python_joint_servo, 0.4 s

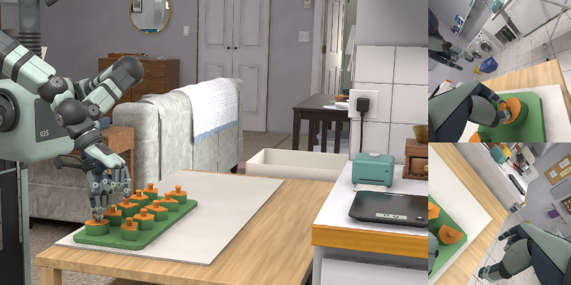R joints 153 30 11 113 18 -4 -30, 531 -259 918, 0 0 -100, 99 15 0, 42, tips 12 2 105, 12 76 106, 6 36 62, -8 34 55. L joints 115 -17 65 90 47 13 -15, 436 -194 827, 2 -2 -100, -82 57 -2, 3, tips 13 -28 105, 14 -49 105, 6 -38 53, -8 -36 47. Torso joints 626. Base. Camera 1400 -1431 1305, -45 87 -18, 89 46 2
right.servo_j([2.666, 0.517, 0.191, 1.967, 0.312, -0.063, -0.521])
right.gripper.move(0.042)
right.move_thumb(0.012, 0.002, 0.105)
right.move_index(0.012, 0.076, 0.106)
right.move_middle(0.006, 0.036, 0.062)
right.move_ring(-0.008, 0.034, 0.055)
left.servo_j([2.013, -0.304, 1.136, 1.565, 0.816, 0.227, -0.258])
left.gripper.move(0.003)
left.move_thumb(0.013, -0.028, 0.105)
left.move_index(0.014, -0.049, 0.105)
left.move_middle(0.006, -0.038, 0.053)
left.move_ring(-0.008, -0.036, 0.047)
torso.move(0.626)
base.move(0.000, 0.000, 0.000)

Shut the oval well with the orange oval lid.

left.servo_j([2.014, -0.301, 1.136, 1.571, 0.816, 0.229, -0.256])
left.gripper.move(0.000)
left.move_thumb(0.014, -0.027, 0.105)
left.move_index(0.014, -0.048, 0.105)
